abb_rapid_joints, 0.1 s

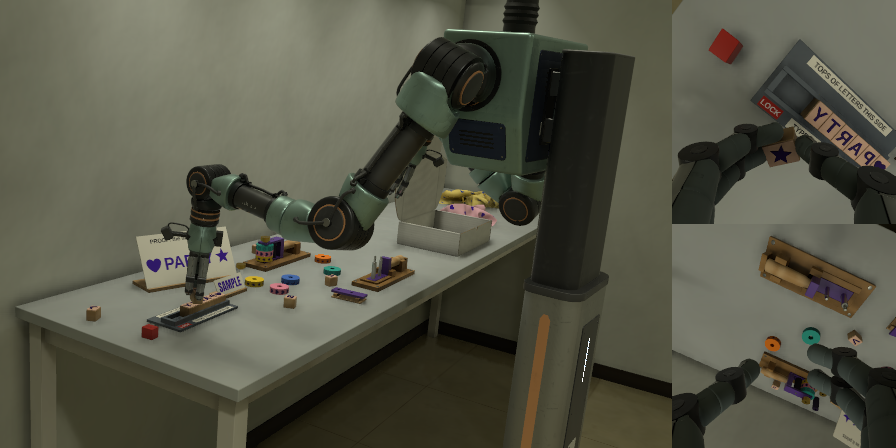R joints 5 21 132 17 -111 -107, 461 -300 1021, 41 -7 -91, -44 86 -27, 38, tips 0 -28 146, 12 27 147, -12 27 147. L joints 22 12 78 11 -93 131, 559 329 847, 12 1 -99, 68 -73 7, 15, tips 0 17 145, 12 -9 144, -12 -20 147. Torso joints 783. Base. Camera -508 1377 1346, 55 -80 -22, -81 -58 8
T_ROB_R: MoveAbsJ [4.6,20.8,132.4,16.7,-110.8,-107.4], vmax, fine, tool0;
T_ROB_R: g_MoveTo 38.3;
T_ROB_R: Set_thumb [0.0,-28.5,145.6];
T_ROB_R: Set_index [11.5,26.9,146.7];
T_ROB_R: Set_middle [-11.5,26.9,146.7];
T_ROB_L: MoveAbsJ [21.8,12.4,78.3,11.4,-93.5,130.8], vmax, fine, tool0;
T_ROB_L: g_MoveTo 14.7;
T_ROB_L: Set_thumb [0.0,17.1,144.7];
T_ROB_L: Set_index [11.5,-8.8,143.5];
T_ROB_L: Set_middle [-11.5,-20.4,146.9];
Set_torso [783.3];
Set_base [0.0,0.0,0.0];

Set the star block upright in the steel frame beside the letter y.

T_ROB_R: MoveAbsJ [4.6,20.9,132.5,16.8,-110.8,-107.4], vmax, fine, tool0;
T_ROB_R: g_MoveTo 38.5;
T_ROB_R: Set_thumb [0.0,-28.2,145.5];
T_ROB_R: Set_index [11.5,26.6,147.0];
T_ROB_R: Set_middle [-11.5,26.6,147.0];
T_ROB_L: MoveAbsJ [25.5,12.4,71.6,11.1,-88.9,152.6], vmax, fine, tool0;
T_ROB_L: g_MoveTo 0.2;
T_ROB_L: Set_thumb [0.0,10.4,142.1];
T_ROB_L: Set_index [11.5,-9.3,144.0];
T_ROB_L: Set_middle [-11.5,-8.5,143.0];
Set_base [0.0,0.1,0.0];
